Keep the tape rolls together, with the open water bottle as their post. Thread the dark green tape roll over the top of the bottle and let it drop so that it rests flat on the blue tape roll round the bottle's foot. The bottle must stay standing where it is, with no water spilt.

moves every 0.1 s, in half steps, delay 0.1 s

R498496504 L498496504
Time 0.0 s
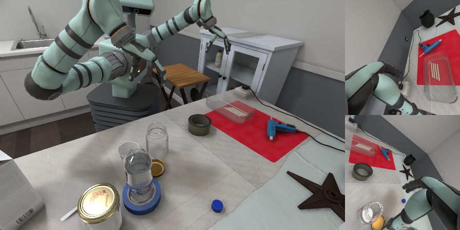C534 R483552370500600500598500478081t513490603i518589604m503590605e406557369 L557555469500600500402500522081t513510603i518411604m503410605e529523548

R498498504 L498494504
Re496496500 L498488504e494486499
R498498502 L496482502e486470499
R498498502e488486503 L494474503e486466499
Re486484503 L496470504e488468499
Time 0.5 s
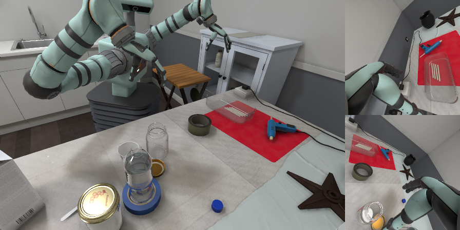C534 R484553370500600500598500479081t513490603i518589604m503590605e405556370 L557553469500600500402500522081t513510603i518411604m503410605e528520548

Re486480503 L498464504e486462499
Re484478502 L500462504e486460497
Re484476502 L500460502e486458497
Re481476504 L498460502e486458497
Re484478502 L498460502e488460497
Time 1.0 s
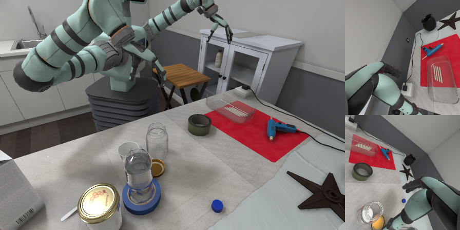C534 R483553370500600500598500479081t513490603i518589604m503590605e401551370 L557542469500600500402500522081t513510603i518411604m503410605e524509548

Re486478503 L500460504e490462497
R498496504e486476503 L500462504e490462497
R498496504e488480503 L500468504e492468497
Re492484503 L500470502e494472497
L500476502e494478495
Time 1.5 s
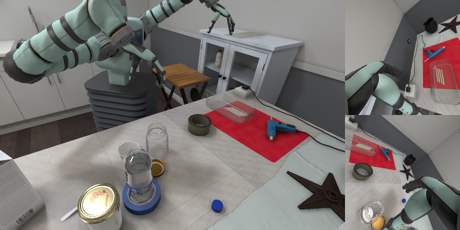C534 R483553370500600500598500478081t513490603i518589604m503590605e397544371 L557532469500600500402500522081t513510603i518411604m503410605e521498548

R498494502e496490502 L500482502e496484498
Re498494502 Le498492498
hold
hold
hold
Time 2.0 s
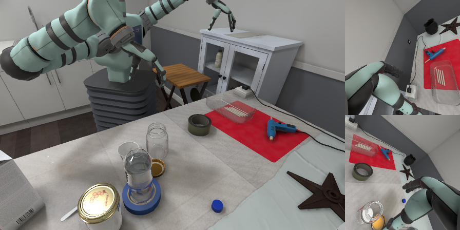C534 R483553370500600500598500479081t513490603i518589604m503590605e396542372 L557530469500600500402500522081t513510603i518411604m503410605e520494547

hold
R518504520498498496500t500504501i500496501m500496500
R538514538499496494500t500510501i500490501m500490500
R551524551499494490500t500511501i500487501m500488500 L500496504
R559534558499492488500t500512500i500488500m500488500
R560542560499488486500t500511500i500489500m500488500
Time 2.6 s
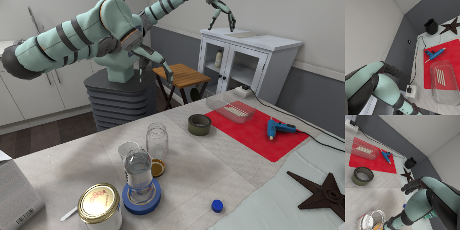C534 R491556377504600499598496481069t513498605i518579606m503581605e399541370 L557530469500600500402500522081t513510603i518411604m503410605e520494547

R559550558500488484500t500511500i500489500m500488500
R555556556500488482500t500505500i500497500m500498500
R553562553498488482500t501518498i500489499m500495499
R549568549498488482500t500503500i500498500m500497500
R544574545500488482500t500508499i500492499m500494500e539512490
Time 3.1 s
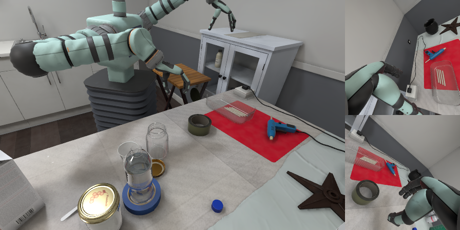C534 R508572391517599499598483491041t513514604i518565606m503569605e408537368 L557530469500600500402500522081t513510603i518411604m503410605e520494547

R538578540500488482500t500496500i500503500m500498500e537562492 Le500502498
R536580538500488484500e530608497
R531578535499490486500m500501500e525622509
R525570531499492488500
R518556524501494492500
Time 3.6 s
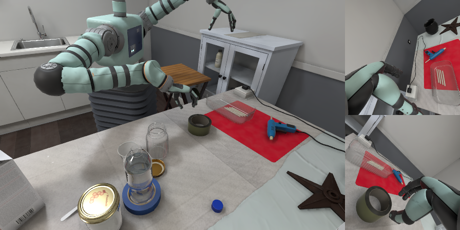C534 R519593401531595500595469501037t513515604i518564605m503564605e417555367 L557530469500600500402500522081t513510603i518411604m503410605e520494547

R512540517
R505520511498500498500
R499504506
hold
hold
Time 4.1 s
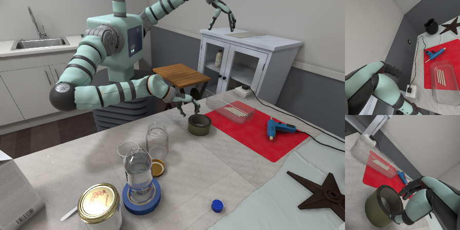C534 R522603405534594501594466504038t513515604i518565605m503565605e419568370 L557530469500600500402500522081t513510603i518411604m503410605e520494547

hold
hold
R498494504
R498492504
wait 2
R500514502t500502500i500498500m500499500
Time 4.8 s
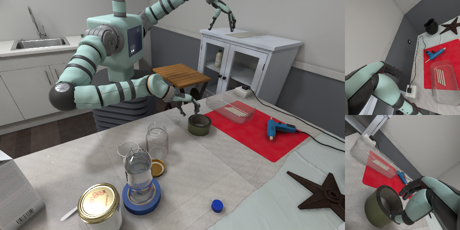C534 R522603405534594501594466504038t513515604i518565605m503565605e419567370 L557530469500600500402500522081t513510603i518411604m503410605e520494547

R504534502t500504500i500495500m500495500
R504542502t500501500i500498500m500498500
R504542504t500510499i500494499m500497499
R502536504t500501500i500498500m500498500
R498526504t500508499i500494499m500497500
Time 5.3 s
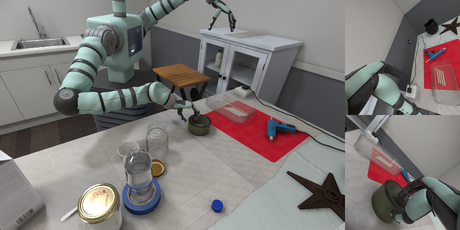C534 R523612405534594501594466504030t513518604i518561605m504561605e419574373 L557530469500600500402500522081t513510603i518411604m503410605e520494547

R498512502500500500500t501519494i499486496m500492498
Rt500498501i500501501m500500501
Rt499492502m500502501
Rt499487503i501508502
Rt500500501i500498500m500497500
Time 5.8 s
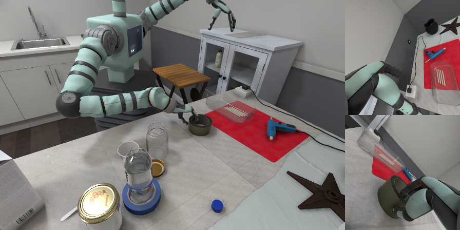C534 R523616405534594501594466504022t513524604i517557605m504558605e419577374 L557530469500600500402500522081t513510603i518411604m503410605e520494547

Rt500506500i500494500m500495500
Rt500508500m500495500
Rt500507500i500494500m500495500
Rt500506500i500494500m500495500
Rt500506500i500493500m500495500
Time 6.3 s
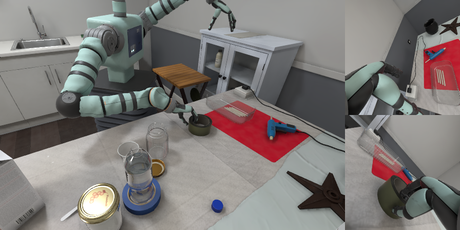C534 R523616405534594501594466504014t513526605i518552606m504553605e419577374 L557530469500600500402500522081t513510603i518411604m503410605e520494547

Rt500503499i500497499m500499499
Rt501508497i500495497m500498498
Rt501513495i499492496m500496498
Rt501514495i499491496
hold
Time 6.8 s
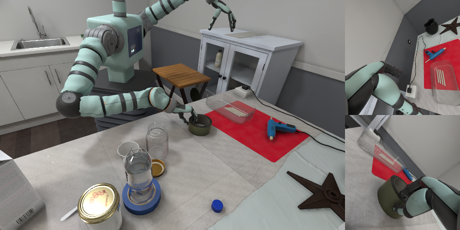C534 R523616405534594501594466504009t513529604i518550605m503552605e419577374 L557530469500600500402500522081t513510603i518411604m503410605e520494547

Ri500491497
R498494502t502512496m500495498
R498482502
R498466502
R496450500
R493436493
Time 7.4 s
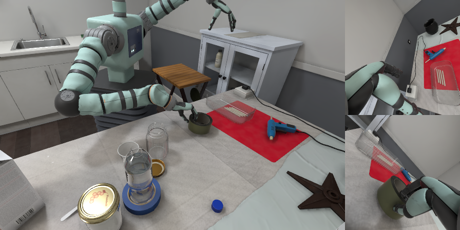C534 R523612405534594501594466504009t513529604i518550605m503552605e419575373 L557530469500600500402500522081t513510603i518411604m503410605e520494547

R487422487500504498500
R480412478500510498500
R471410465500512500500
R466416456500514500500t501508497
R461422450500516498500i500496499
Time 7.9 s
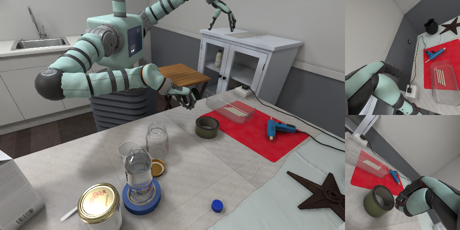C534 R518590397534594499594466497000t513537602i518545604m503547604e415556368 L557530469500600500402500522081t513510603i518411604m503410605e520494547

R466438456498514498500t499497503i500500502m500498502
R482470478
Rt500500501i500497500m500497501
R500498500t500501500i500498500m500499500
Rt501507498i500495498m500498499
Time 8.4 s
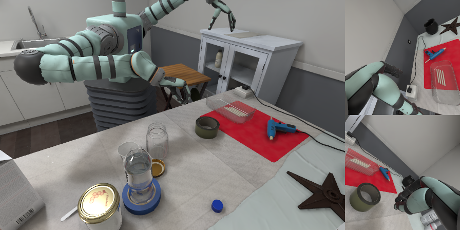C534 R513581390535593496593464490000t513535605i518544605m503545605e407544368 L557530469500600500402500522081t513510603i518411604m503410605e520494547

Rt501511496i499492497m500497498
R498496504t502513495i499491496m500496498
R513504515500502500500t502507497i499495498m500500499
R535518530500504500500t501494500i500507500m500509501
R550536539500508500500t501481501i501517501m500518502e577562492
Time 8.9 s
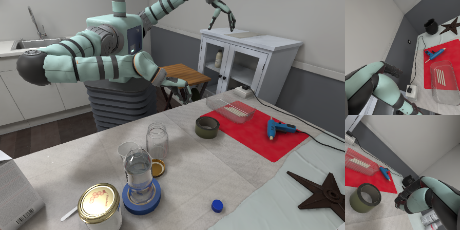C534 R515582392535594495593465489000t512537604i518544605m503544604e409544368 L557530469500600500402500522081t513510603i518411604m503410605e520494547

R558554544500510500500t500479501i501518500m500516501
R556566546502508500500i500513500m500511500
R544570541502508500500t500493500
R529564531500508500500i499502500
R516550522 L496496504
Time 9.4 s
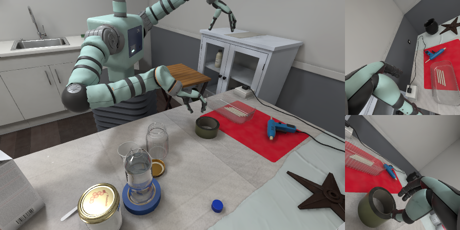C534 R530599402534594493592466481033t512517605i518562605m503562605e428568370 L558530469500600500402500522081t513510603i518411604m503410605e520494547

R507530513500502500500
R501510506
hold
hold
R498512502t500501500i500499500m500499500
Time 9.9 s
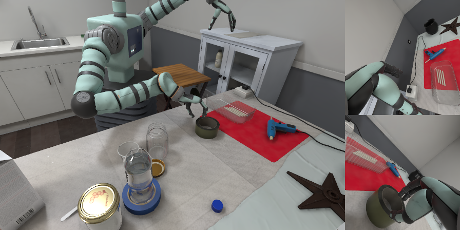C534 R531605404534594493592466480034t512516605i518562605m503563605e431576374 L557530469500600500402500522081t513510603i518411604m503410605e520494547

R498528502
R498536502
R498536502
R498530502
R498522502
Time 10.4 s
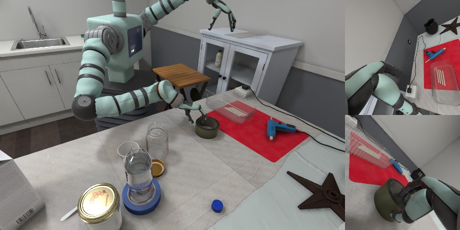C534 R531614404534594493592466479032t513517605i518561605m503562605e429580376 L557530469500600500402500522081t513510603i518411604m503410605e520494547

R498510504
hold
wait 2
Rt500505500i500495500m500495500
hold
Rt500505500i500494500m500495500
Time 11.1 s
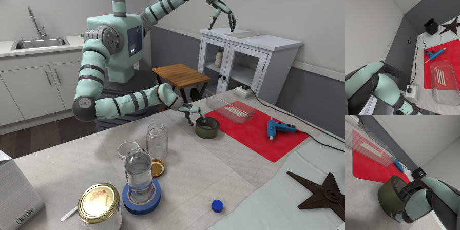C534 R531616404534594493592466479030t513518605i518560605m503560605e429582377 L557530469500600500402500522081t513510603i518411604m503410605e520494547

Rt500505500i500494500m500495500
Rt500504500i500494500m500495500
Rt500504500i500494500m500495500
Rt500505500i500494500m500495500
Rt500505500i500499500m500495500
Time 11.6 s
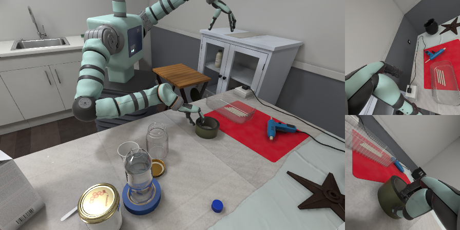C534 R531616404534594493592466479014t513525605i518552606m503552605e429582377 L557530469500600500402500522081t513510603i518411604m503410605e520494547

Rt500503499i500496499m500499499
Rt501509497i500493497m501497498
Rt501514495i499489496m501495497
Rt501515495i499489496
Rt501516495i499488496m500494498
Rt501515495
R500492502
R500484502
R498472502
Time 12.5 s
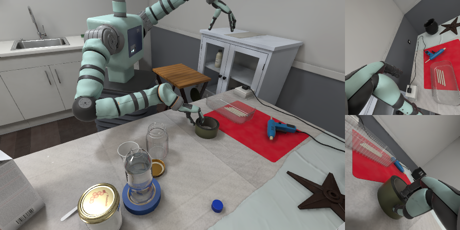C534 R531616404533594493592466479010t513528604i517549606m504550605e429582377 L557530469500600500402500522081t513510603i518411604m503410605e520494547

R496464500e505476486
R494458499
R494454497
R492456495
R492460495
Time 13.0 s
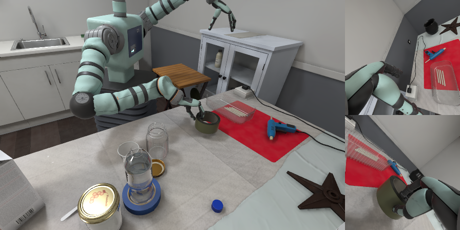C534 R530607403533594493592466479010t513528604i518549606m504551606e430576373 L557530469500600500402500522081t513510603i518411604m503410605e520494547

R494472497
hold
R498494502
hold
hold
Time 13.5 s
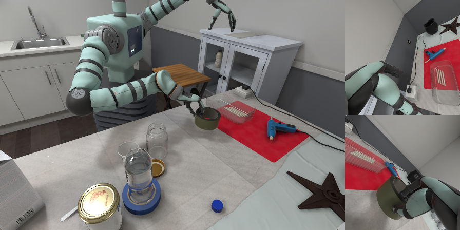C534 R530602402533594493592466479010t513528604i518549606m504551606e429572372 L557530468500600500402500522081t513510603i518411604m503410605e520494547

R494478497
R489460491498502500500
R482448482498504498500
R474440475500504498500
R467432465500506500500
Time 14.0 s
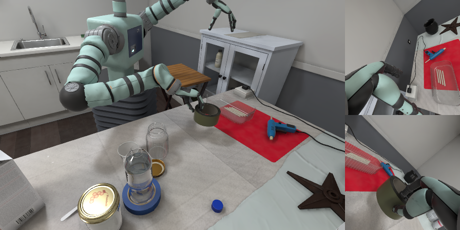C534 R527594398534594492591465478010t513528604i518549606m504551606e427567369 L557530468500600500402500522081t513510603i518411604m503410605e520494547

R460428456500508500500
R453430445500508498500
R449434443498508498500
R446438440498508500500e428462513
R444444436498510500500e428512517
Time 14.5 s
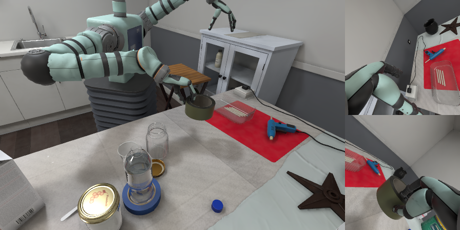C534 R517578385534594490589465473010t513528604i518549606m504551606e412543367 L557530468500600500402500522081t513510603i518411604m503410605e520494547

R439448430498510498500e429532523
R439456426498510498500
R437458423498510500500
R435466425500510500500
R435468425498510500500
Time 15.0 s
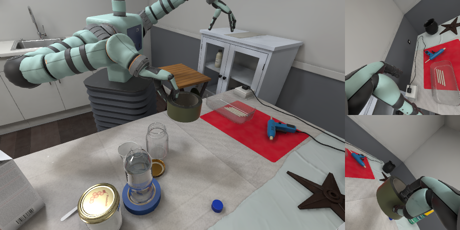C534 R501565366534593487587464466010t513528604i518549606m504551606e394549373 L557530468500600500402500522081t513510603i518411604m503410605e520494547

R435472423498510500500
R437478425498510500500
R439482430498508500500
R446486438500508498500
R453490449
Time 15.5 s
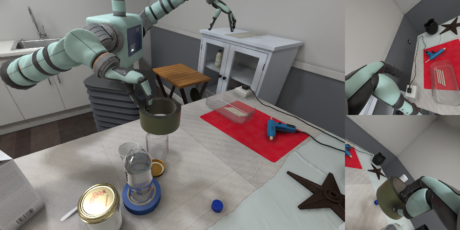C534 R483559344533593484584463459010t512528604i518549606m504551606e384553379 L557530468500600500402500522081t513510603i518411604m503410605e520494547

R462494460498504500500
R473494471
R485494484t503515495m500493497
hold
R498496504
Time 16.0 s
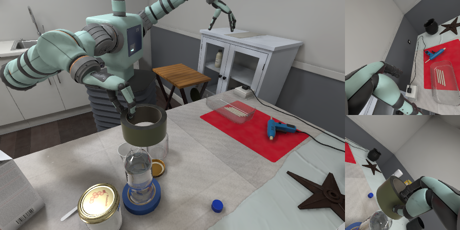C534 R476558335533593483582463457010t513528604i518549606m503551606e382555381 L557530468500600500402500522081t513510603i518411604m503410605e520494547

hold
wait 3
R498494504
hold
hold
R489500491
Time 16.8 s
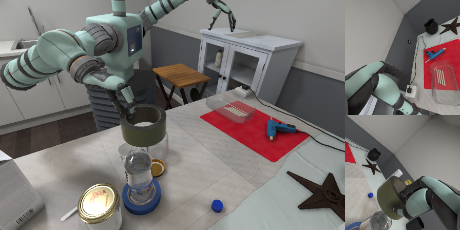C534 R476558335533593483582463457010t513528605i518549606m503550606e382555381 L557530468500600500402500522081t513510603i518411604m503410605e520494547

R478506478
R476520474498500500500
R480536478
R487548489e501542512
R494554497498500498500
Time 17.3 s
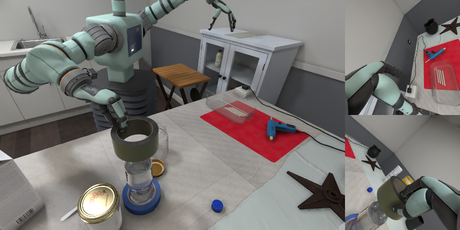C534 R472564329533593482583463457010t513528605i518549606m503550606e381559382 L557530468500600500402500522081t513510603i518411604m503410605e520494547

R498550502
R500540504
R497530506
R498520504
R498508504
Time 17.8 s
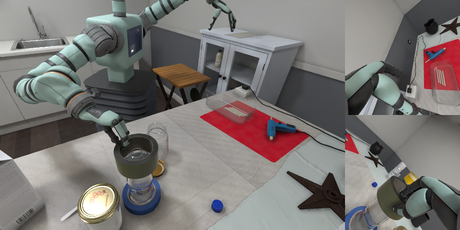C534 R471578329533593482582462458010t513528605i518549606m503550606e381569386 L557530469500600500402500522081t513510603i518411604m503410605e520494547

Rt501515495i500489496
R498496502
hold
R498496504500500500500t500511496i499492497m500495497
Rt500504499i499497499m500498499
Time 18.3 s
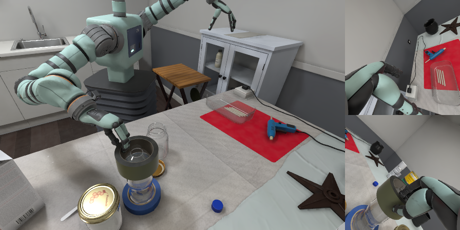C534 R471579329533593482582462458010t513527605i519549606m503550606e381569386 L557530468500600500402500522081t513510603i518411604m503410605e520494547

Rt501500500i500501500m500501500
Rt501499500i500502500m500501500
Rt500499500i500502500m500502500
Rt500498500i500501500m500502500
Rt500497500i500505500m500504500
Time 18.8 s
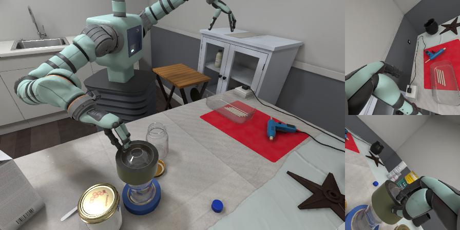C534 R471579329533593482582462458015t513525605i518552606m503553606e381569386 L557530468500600500402500522081t513510603i518411604m503410605e520494547

Rt500498500m500503500
Ri499503499m500501499
R500496502
Rt499500500
hold
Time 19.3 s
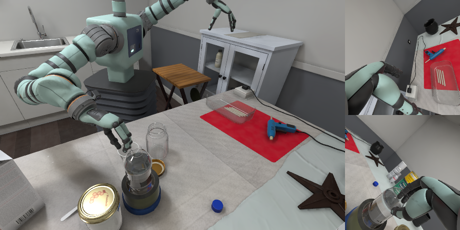C534 R471579329533593482582462458021t513523605i518556605m503555605e381569386 L557530469500600500402500522081t513510603i518411604m503410605e520494547

hold
R483480510t500495500i500505500m500506500
R468464519t500489500i500510500m500511500
R453454528t500486500i500514500m500514500
R441448532i500510500
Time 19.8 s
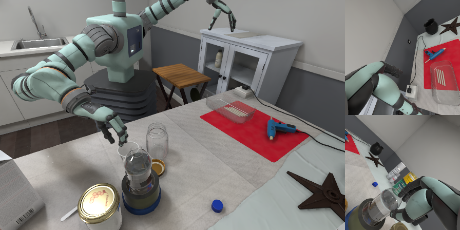C534 R467574331533593482582462458035t513516605i517563605m503563605e378568388 L557530468500600500402500522081t513510603i518411604m503410605e520494547

R436450534
R440456534
R451466529
R462476520
R479486512
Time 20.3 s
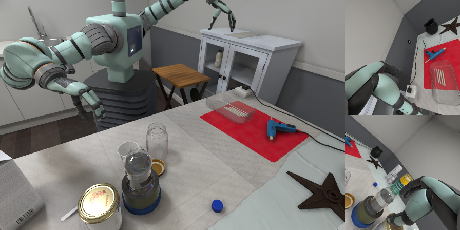C534 R452563339533592482582462458050t512508605i517570605m503570605e367563396 L557530469500600500402500522081t513510603i518411604m503410605e520494547

hold
R498498502
hold
hold
hold
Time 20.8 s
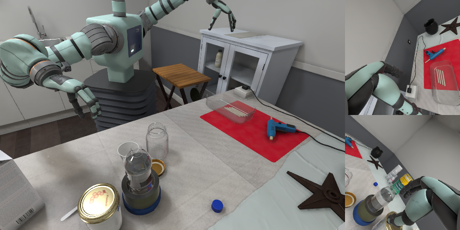C534 R450563339533593482582462458050t512508605i517570605m503570605e366562398 L557530468500600500402500522081t513510603i518411604m503410605e520494547

hold
hold
hold
hold
hold
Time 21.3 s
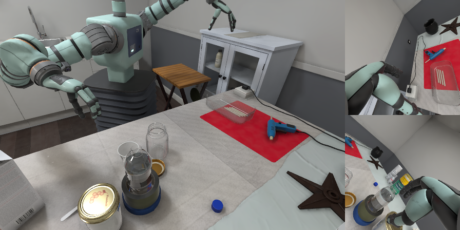C534 R450563340533593482582462458050t512508605i517570605m503570605e366562398 L557530469500600500402500522081t513510603i518411604m503410605e520494547

done
